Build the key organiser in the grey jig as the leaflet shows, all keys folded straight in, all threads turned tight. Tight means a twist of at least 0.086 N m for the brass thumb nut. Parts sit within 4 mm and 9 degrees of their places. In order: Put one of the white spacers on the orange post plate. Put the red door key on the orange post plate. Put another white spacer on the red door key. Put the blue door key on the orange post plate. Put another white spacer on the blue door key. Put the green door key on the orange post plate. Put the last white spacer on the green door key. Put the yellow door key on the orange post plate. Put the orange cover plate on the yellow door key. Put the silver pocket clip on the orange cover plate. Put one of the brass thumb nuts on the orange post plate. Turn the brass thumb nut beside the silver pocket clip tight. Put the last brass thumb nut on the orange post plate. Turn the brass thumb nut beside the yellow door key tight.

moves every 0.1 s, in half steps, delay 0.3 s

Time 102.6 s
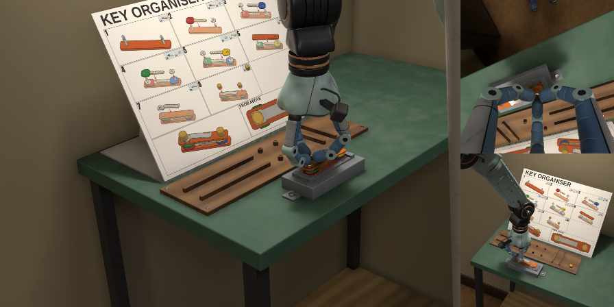C524 R526609479500600500407500536009t500488632i511506632m489506632e539480424

R500502500500620502500
R500502500500622502500
R500502498500622502500
R500502498500620502500
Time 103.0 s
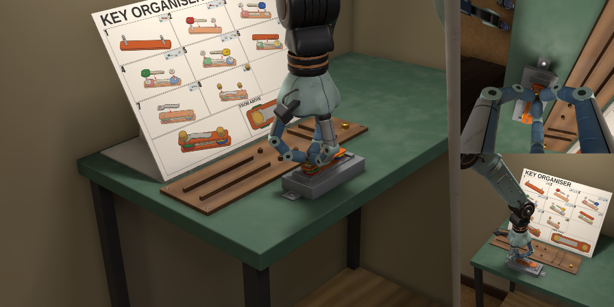C524 R526609479500600500458500591009t500488632i511506632m489506632e539480425

R500502500500620502500
R500502500500620500500
R500502500500620500500
R500502500500620502500
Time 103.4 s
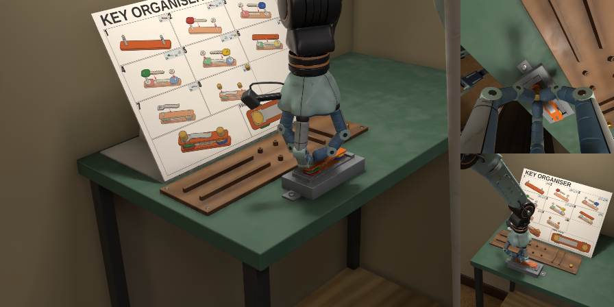C524 R526609479500600500555500583009t500488632i511506632m489507631e539480425

R500502500500618502500
R500502500500620500500
R500502500500618500500
R500502500500620500500t500502499i496499499m503496498
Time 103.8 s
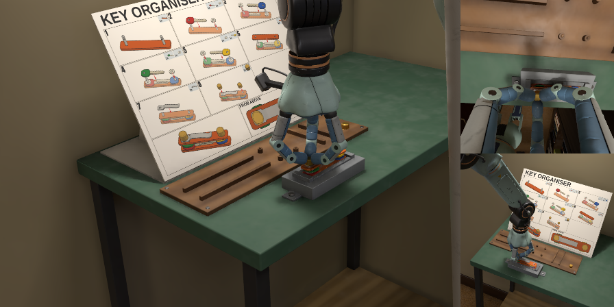C524 R526609479500600500598500520009t500488632i511506632m489506631e539480425

R500502500500620502500
R500502500500612502500i497499499m502497498
R500502500500570500500t500501499i499500499m501499499
R500502500500526498500t500499500i501500500m499501500
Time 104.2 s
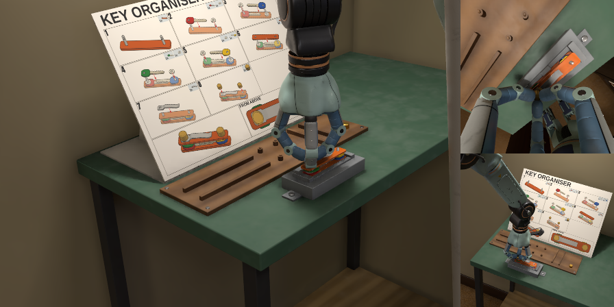C524 R526609479500600500577500436009t500488632i511506632m489506632e539480425

Rt500497500i503502500m497502500
hold
Ri502501500
Rt500499500
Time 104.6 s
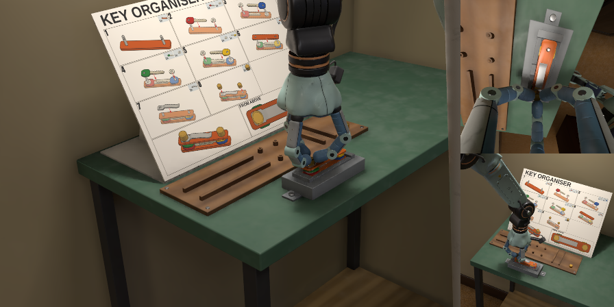C524 R526609479500600500544500410011t500486632i512506632m488507631e539480425

Rt500499501m499500501
Ri501501501
Rt500499501
Rt500499500m500501500
R500500500500492500500
R500500500500450500500
R500500500500406500500
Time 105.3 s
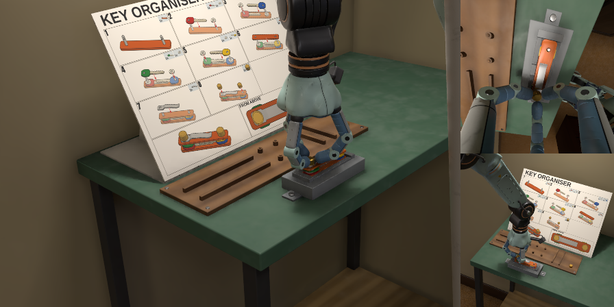C524 R526609479500600500544500410017t500484633i514508633m486508632e539480425

R500498500500386500500m499500500
R500498500500380500500
R500500500500380498500
R500502500500378498500
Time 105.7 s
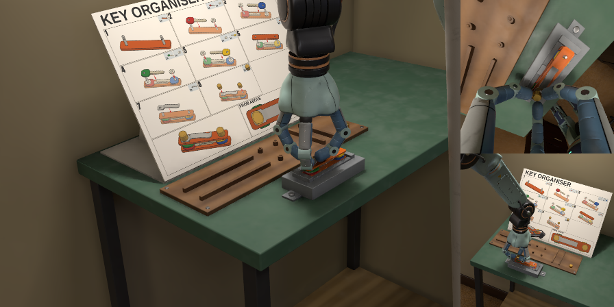C524 R526609479500600500580500440017t500483633i514508633m486509632e539480425

R500500500500382500500
R500500500500382500500
R500500500500380498500
R500500500500380498500
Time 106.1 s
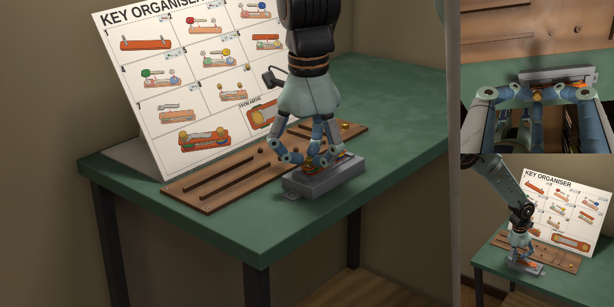C524 R526609479500600500594500535018t500483632i514508633m485509632e539480425

R500500500500380500500
R500500500500380500500
R500500500500380498500
R500500500500382498500
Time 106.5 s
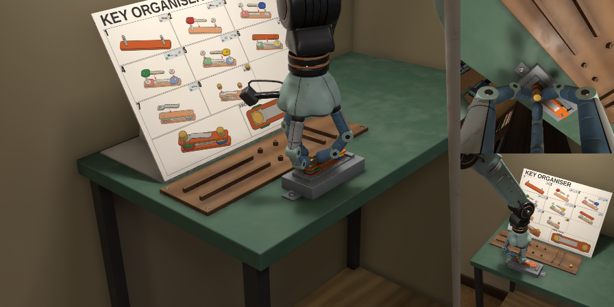C524 R526609479500600500531500595018t500483632i514508633m485509632e539480425

R500500500500380498500
R500500500500378498500
R500500500500380498500
R500500500500380498500
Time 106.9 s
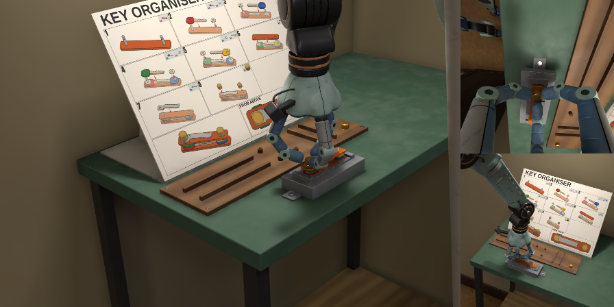C524 R526609479500600500445500584018t500483632i514508633m485509632e539480424

R500500500500382498500
R500500500498380498500
R500500500498382498500
R500500500500380500500
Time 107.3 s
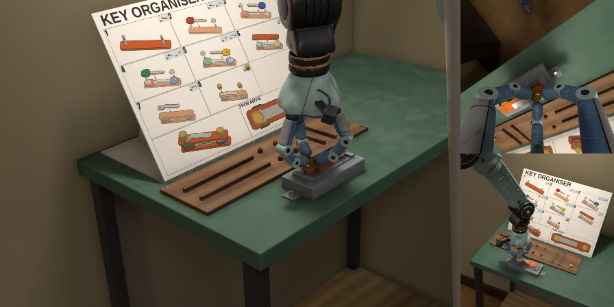C524 R526609479500600501402500520018t500483632i514508633m485509632e539480424

R500500500500380500500
R500500500500380498500
R500502500500382498500
R500502500500388500500t500505500i496497500m504498500
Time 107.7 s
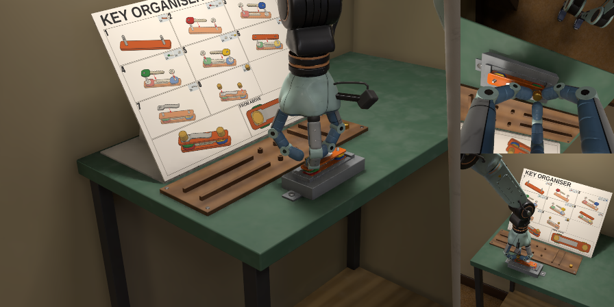C524 R526609479500600500423500436018t500483632i514508633m485509632e539480425

R500502500500428500500
R500500500t500505500i495497500m504498500
Rt500499500i499500500m504497500
Rt500501499i497499498m502499499
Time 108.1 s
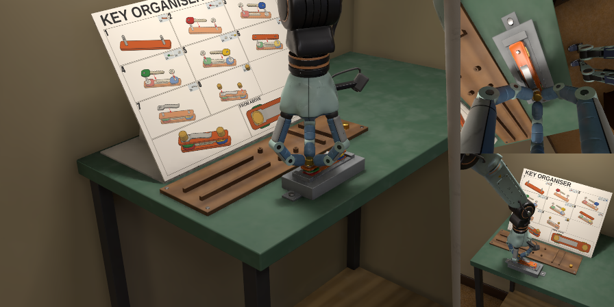C524 R526610479500600500498500400012t500486633i512507633m487507632e539480425

Rt500503497i495497495m504498496
Rt500504497i494497495m504498496
hold
Ri495497498
Rt500503499
hold
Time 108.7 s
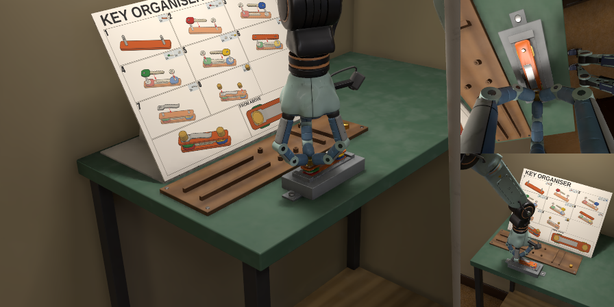C524 R526610479500600500499500400009t500487632i511506632m489506632e539480425

R500500500500508500500i496497497
R500500500500548500500
R500500500500594500500
R500500500500616502500t500503498i494498496m504497497
R500500500500620502500t500504498m505496497
R500500500500618500500t500504497i493498495m505496496
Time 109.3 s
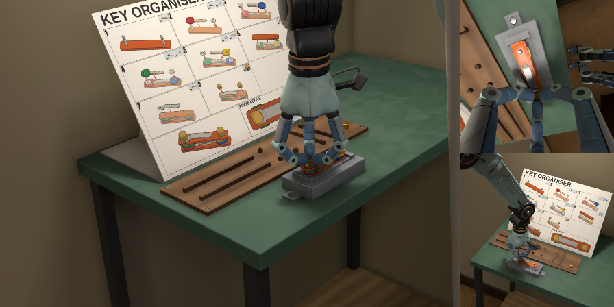C524 R526609479500600500484500401009t500487632i511505633m489507632e539480425

R500500500500620500500
R500500500500620502500
R500500500500620502500
R500500500500622502500m506495496
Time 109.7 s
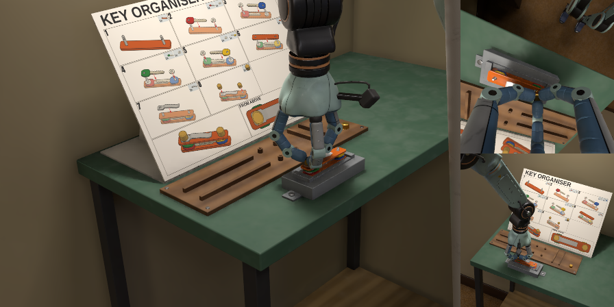C524 R526609479500600500414500449009t500488632i511505632m489507632e539480425

R500500500500620500500
R500500500500618500500
R500500500500620502500
R500500500500620502500
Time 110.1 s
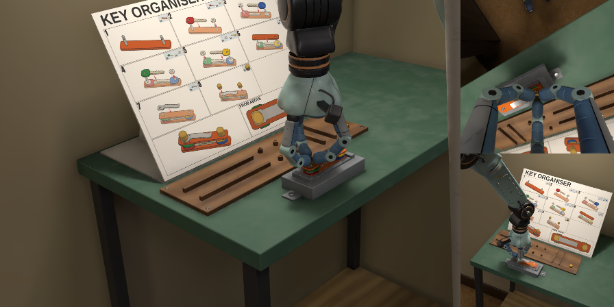C524 R526609479500600500407500536008t500488632i510505632m489507632e539480425

R500500500500620502500
R500500500500622502500
R500500500500620502500
R500500500500620502500
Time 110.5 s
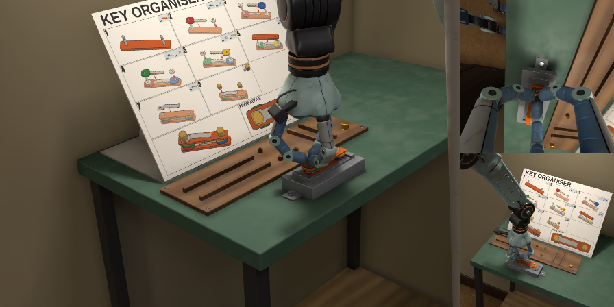C524 R526609479500600500469500595008t500488632i510505632m489507632e539480425

R500500500500620500500
R500500500500622500500
R500500498500618502500
R500500498500618502500
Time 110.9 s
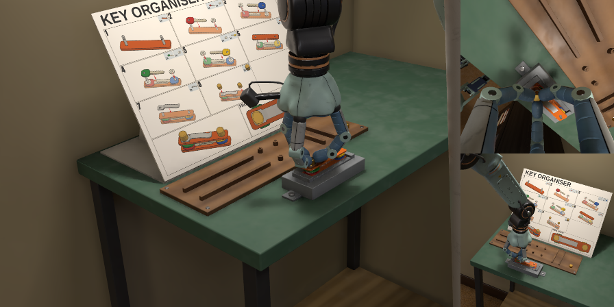C524 R526609479500600500564500577008t500488632i510505632m489507632e539480425

R500500500500620500500
R498500500500620500500
R498500500500620500500
R500500498500622500500
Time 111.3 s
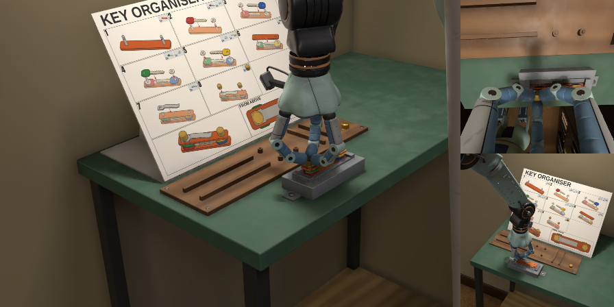C524 R527609479500600500600500509008t500488632i510505632m489507632e540480425

R500500500500612500500t500503499i494499497m504496497
R498500500502570500500t500501499i498500499m501499499
R498500500502526500500t500499500i501501500m499501500
Rt500497500i503502500m497502500
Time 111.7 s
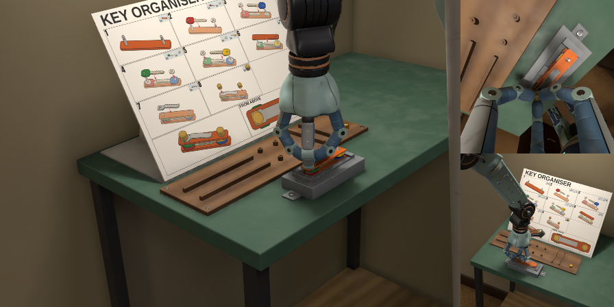C524 R527610479500600500570500428008t500488632i511505632m489506632e539480425

Rt500497500
hold
hold
Ri501501500
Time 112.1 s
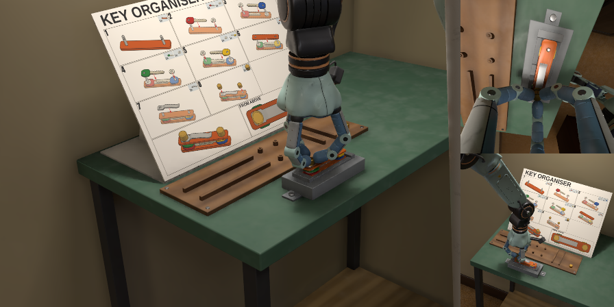C524 R526609479500600500543500410013t500486632i513506633m488508632e539480425

Rt500499500
Ri501501500
Rt500499501m499500501
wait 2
R500500500500450500500
R500498500498400500500
R500498500500382498500
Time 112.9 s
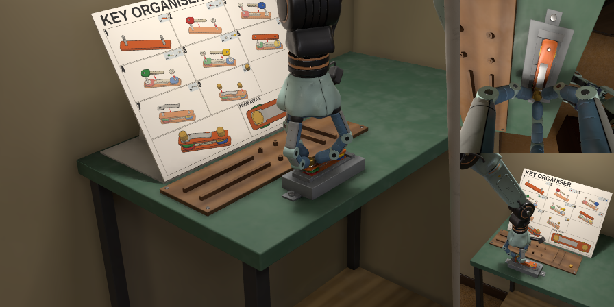C524 R526610479500600500544500410018t500483633i515508632m486508633e539480425

R500500500500380498500
R500500498500380500500
R500500500500382500500
R502500500500380498500
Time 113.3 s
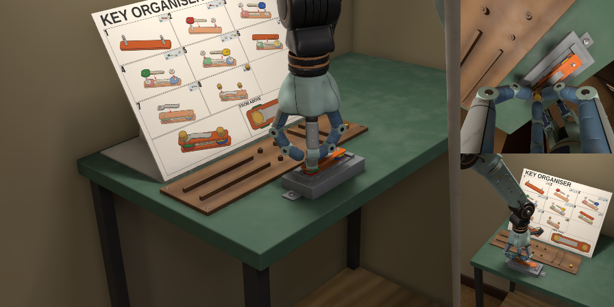C524 R526609479500600500591500459018t500483633i515508633m485508633e539480425

R500500500500380498500
R500500500500380500500
R500500500500382500500
R500500500500380498500
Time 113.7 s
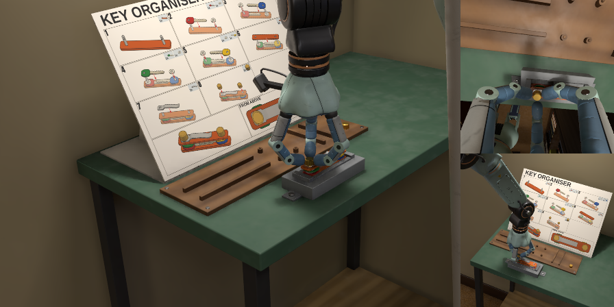C524 R526609479500600500583500556018t500483633i515508633m485508633e539480424

R500500500500380498500
R500500500500382498500
R500500500500380498500
R500500500500380498500
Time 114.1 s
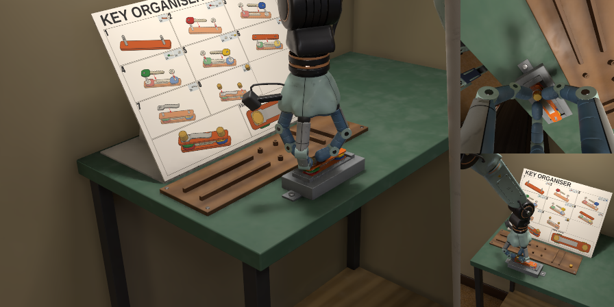C524 R526609479500600500520500598018t500483633i515508633m485508633e539480424

R500500500498382498500
R500500500498382498500
R500500500500380500500
R500500500500380500500
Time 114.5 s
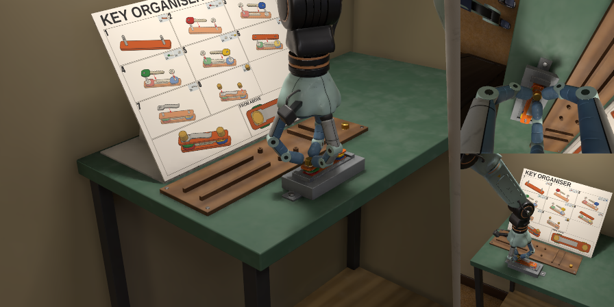C524 R526609479500600500436500577018t500483633i515508633m485508633e539480424

R500500500500380498500
R500500500500380498500
R500500500500380498500
R500500500500380498500
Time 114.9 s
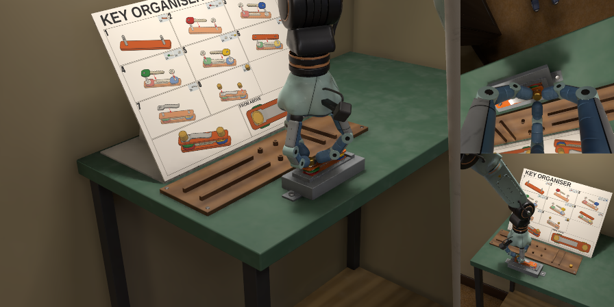C524 R526609479500600500400500498018t500483633i515508633m485508633e539480425

R500500500500380500500
R500502500500382500500
R500502500500388498500t500505500i496498500m505497500
R500500500500428498500
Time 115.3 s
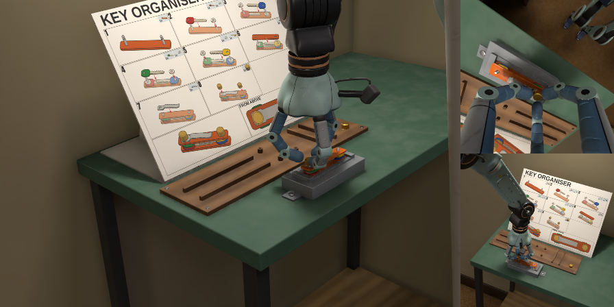C524 R526609479500600500439500421018t500483633i515508633m485508633e539480425

R500500500t500505500i496498500
Rt500500499i495498500m500500499
Rt500502498i497498498m504498497
Rt500506496i492495494m509495493
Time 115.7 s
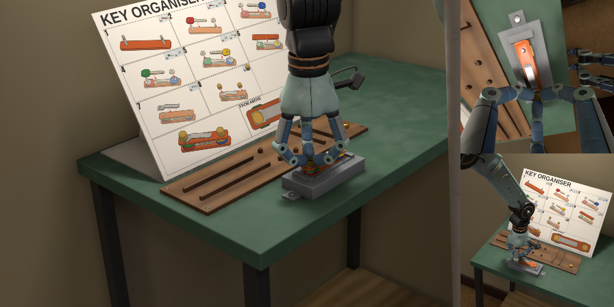C524 R526609479500600500499500400011t500487633i512507633m488507633e539480425

Rt500507495i492495492m511494492
Rm510495493
Rt500506496
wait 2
R500500500500546502500
R500500500500594502500
R500500500500612500500i490495493m510494493
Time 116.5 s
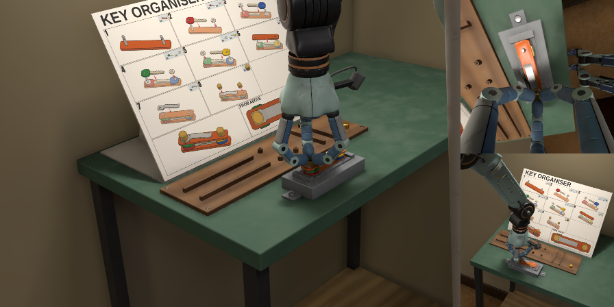C524 R526610479500600500499500400008t500488632i511506632m489506632e539480425

R500500500500614500500t500507496i489494492m511493492
R500500500500614502500t500508495i488494491m512492491
R500500500500614502500t500509494i487493490m513492490
R500500500500614500500
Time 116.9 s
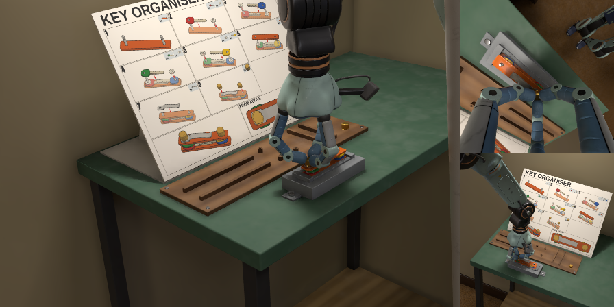C524 R526610479500600500430500429008t500488632i511506632m490506632e539480425

R500500500500614500500
R500500500500614502500
R500500500500614502500
R500500500500614502500
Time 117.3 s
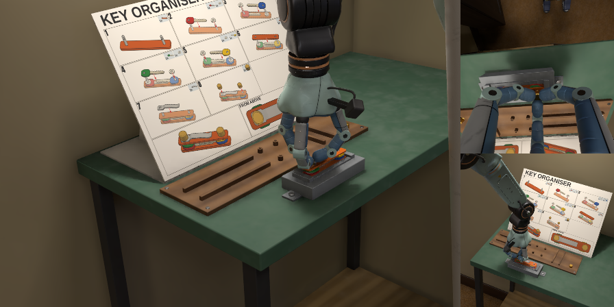C524 R526610479500600500400500506008t500488632i511506632m490506632e539480425

R500500500500610502500
R500500500500592502500
R500500500500572500500
R500500500500564500500t500507496i488495491m510492492
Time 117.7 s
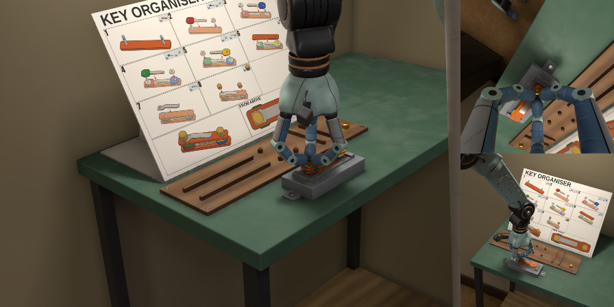C524 R526610479500600500438500579008t500488632i511506632m490506632e539480425

R498500500500562500500t500506497i489496493m508493494
R500500500500562502500
R500500500500562502500i489496492
R500500500500562500500i489497492
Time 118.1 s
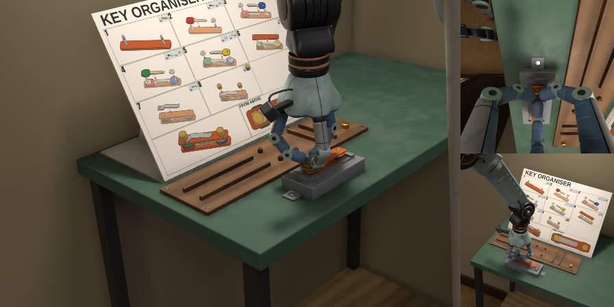C524 R526610479500600500479500598008t500488632i511505632m490506633e539480425

R500500500500562500500m507492493
R500500500500562500500
R500500500500562500500
R500500500500562500500
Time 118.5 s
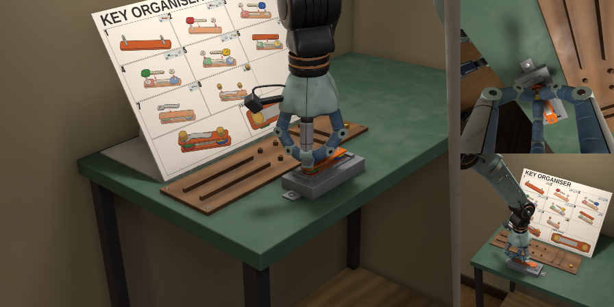C524 R526609479500600500525500597008t500488632i512505633m491507633e539480425

R500500500500562500500
R500500500500562502500t500505497i487500492m506490493
R500500500502562502500t500506497i486500491
R500500500500562500500t500507496i485500490m508488491
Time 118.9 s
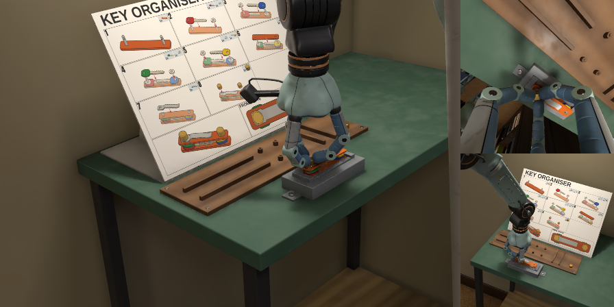C524 R526609479500600500570500571009t500488632i513503633m491508633e539480425

R500500500500558500500t500508495i483499488m509487490
R500500500500546500500m509486489
R500500500500530500500
R500500500500498500500i482500487
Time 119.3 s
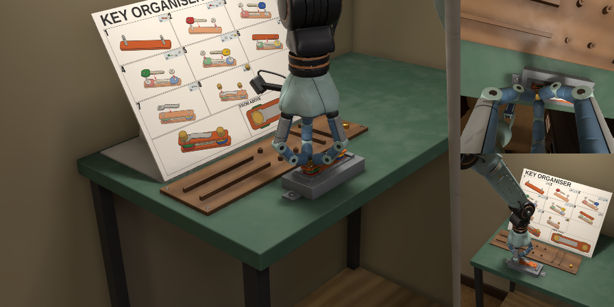C524 R526609479500600500594500533009t500488632i513503633m491508633e539480425

hold
R500500500500494500500
hold
hold
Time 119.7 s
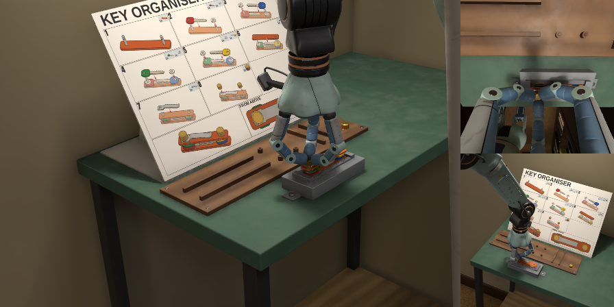C524 R526609479500600500596500527008t500488632i512504633m491508633e539480425

Rt500506496i484499489m509488491
Rt500503498i493499496m504495496
Rt500499500i501500500m499500500
Rt500497500i503502500m497501500
Rt500495500i504503500m496502500
hold
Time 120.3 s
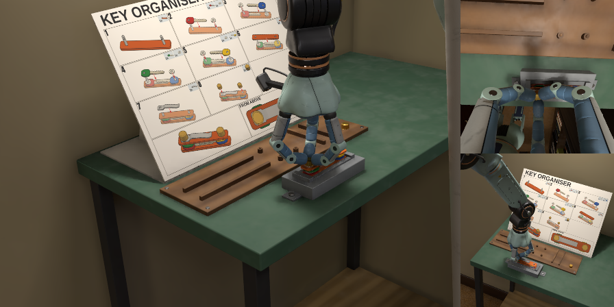C524 R526609479500600500596500528008t500488632i512504633m491508633e539480425

Rm497501500
Ri500502500
Rt500499501i500502500m498500500
R502490502500496500500i500502500
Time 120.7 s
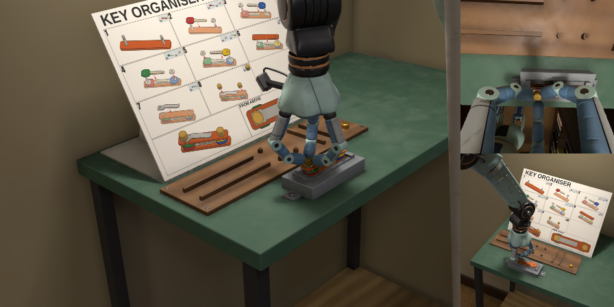C524 R526609479500600500596500528016t500484632i515506633m487509633e539480425

R504476509500488500500
R514474531500464500500
R525482558500434500500
R533492578500414498500m500499500
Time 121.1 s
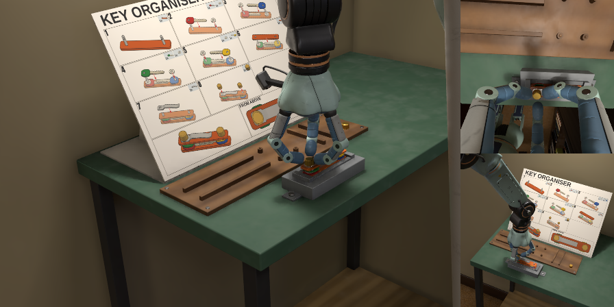C524 R527608479500600500595500530019t500482633i516508633m485510633e540480424

R538498587500402498500
R539500589500396500500
R539500589502394500500
R539500591502394498500
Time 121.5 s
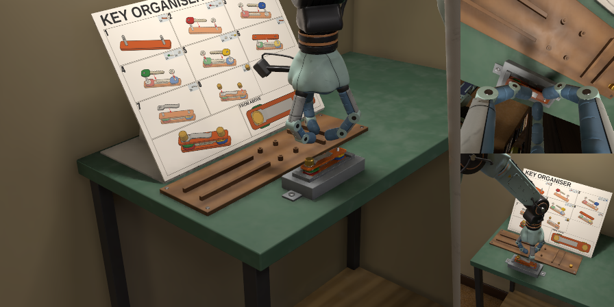C524 R532605493500600500568500573020t500482633i516509633m485509633e542482428

R539500591502394498500
R538502587500398498500
R536506585500400498500
R531520569502418500500
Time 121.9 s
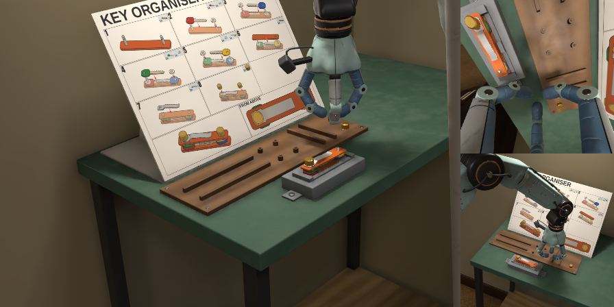C524 R542605515500600500486500599020t500482633i516509633m485509633e548496441

R521536549502442500500
R513536529502466498500
R504528511502486498500
R500514502
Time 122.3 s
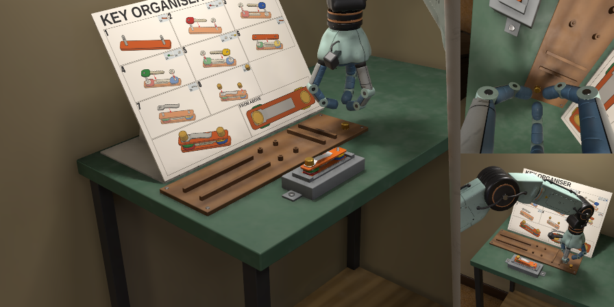C524 R548609530500600499432500574020t500482633i516509633m485509633e552512450

hold
R500502500
hold
hold
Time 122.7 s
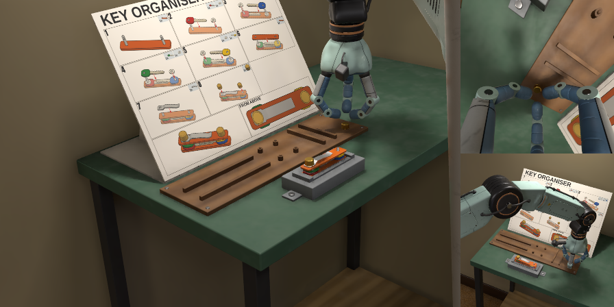C524 R549612531500600500428500569020t500482633i516509633m485509633e552515451

R500506500
R500514500
R500520500
R500522500
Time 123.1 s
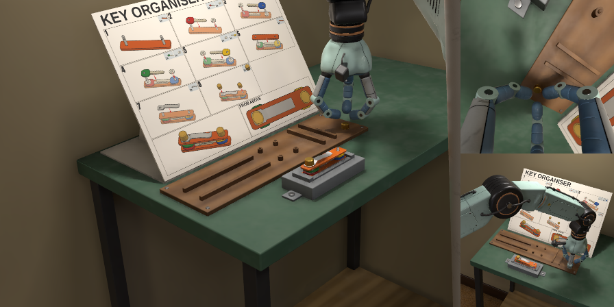C524 R549613531500600500428500569020t500482633i516509633m485509633e552515451

R500518500
R500512500t500504500i497499500m503498500
Rt500505500i495498500m505497500
Rt500505500
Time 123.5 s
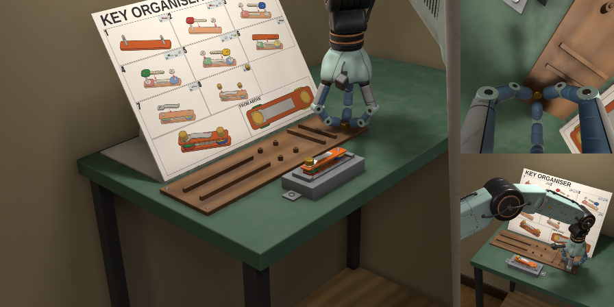C524 R549617531500600500428500569020t500482633i516509633m485509633e552518452

Rt500505500i496497500m505497500
Rt500500499i499499499m501499499
Rt500502498i496498497m504498497
Rt500504496i494497495m506497494
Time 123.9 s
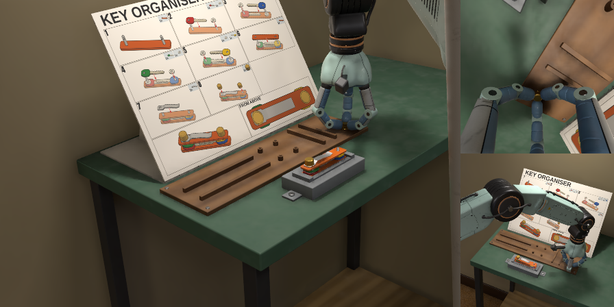C524 R549618531500600500428500569011t500487633i512507633m488507633e552518452

R500490500t500504497m506497496
R500474500500498500500i495497497
R498456491500486500500
R496444479500468500500
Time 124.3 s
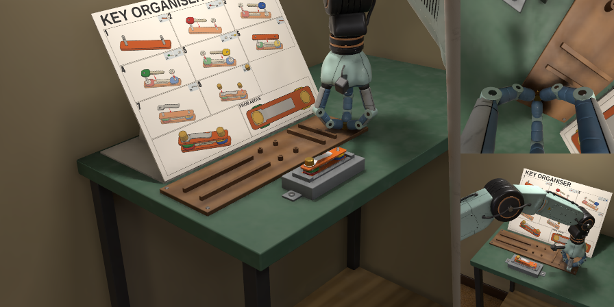C524 R549617531500600500428500569009t500488632i511507632m489506632e552518452

R491450464500444500500
R487466451498426500500
R487484444498414500500
R485496442498406498500
